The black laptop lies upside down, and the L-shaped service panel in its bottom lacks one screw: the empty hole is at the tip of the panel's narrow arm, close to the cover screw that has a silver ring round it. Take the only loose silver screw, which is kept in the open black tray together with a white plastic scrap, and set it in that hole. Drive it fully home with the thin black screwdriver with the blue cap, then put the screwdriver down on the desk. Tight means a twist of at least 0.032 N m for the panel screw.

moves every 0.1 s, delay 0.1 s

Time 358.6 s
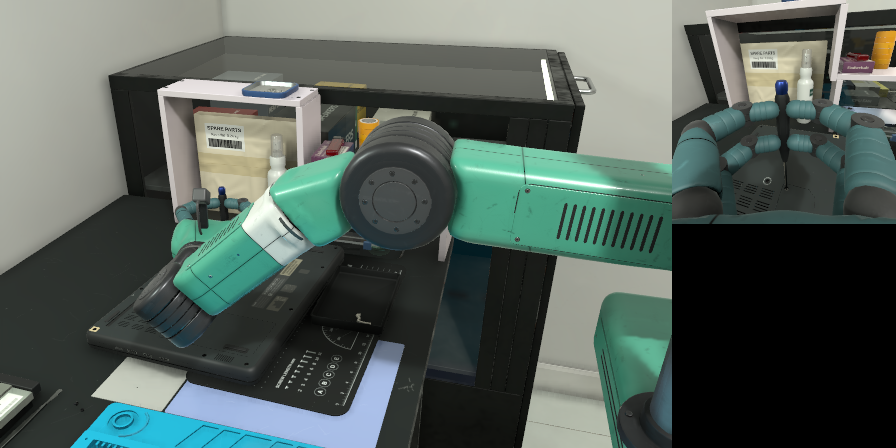C526 R458592449508500600600500492005t518489630i518510630m482510630r482489630e515555371

hold
hold
hold
R500499500
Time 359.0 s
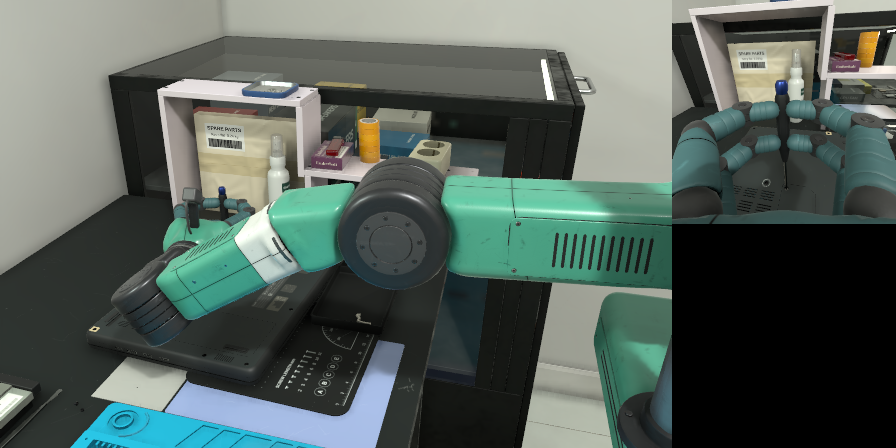C526 R458592448513500599599500487005t518489630i518510630m482510630r482489630e515558371

R500496501500499500500
R500494501500494500500
R501493501500487500500
R502495500500480500500
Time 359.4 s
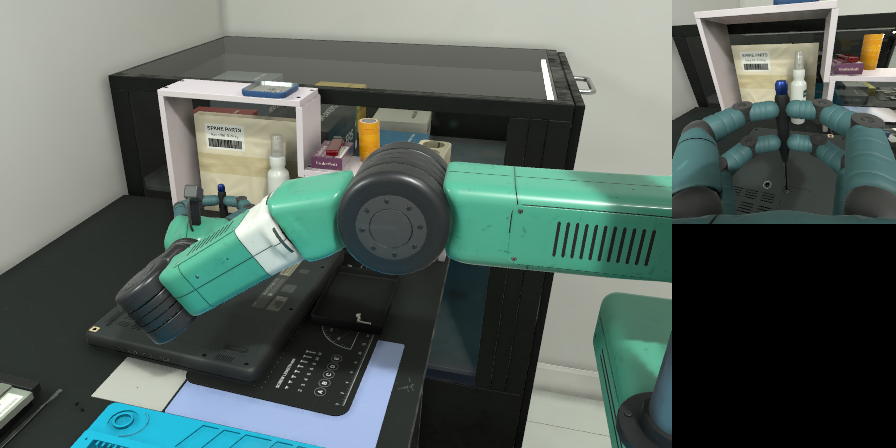C526 R458590449505500600600500495005t518489630i518510630m482510630r482489630e516549372

R502497500500477500500
R502498500500474500500
R502498501499471500500
R502498501499468500500
